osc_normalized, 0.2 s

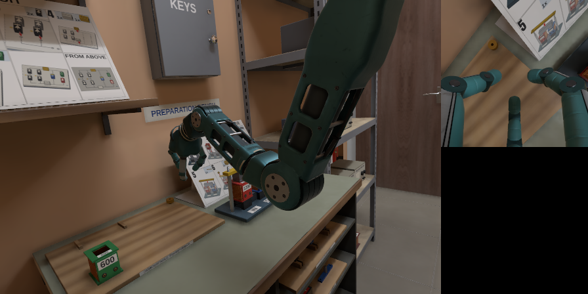R 611 -129 990, 45 -28 -85, -89 -13 -43, 42, tips 0 -29 152, 25 15 153, -26 15 153. Base. Camera 30 383 1203, 63 -75 -20, -78 -62 -11

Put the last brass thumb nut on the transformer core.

[0.000, 0.000, -0.113, 0.000, 0.000, 0.000, 0.43, 0.000, 0.000, 0.000, 0.000, 0.000, 0.000, 0.000, 0.000, 0.000, 0.000, 0.000, 0.000]
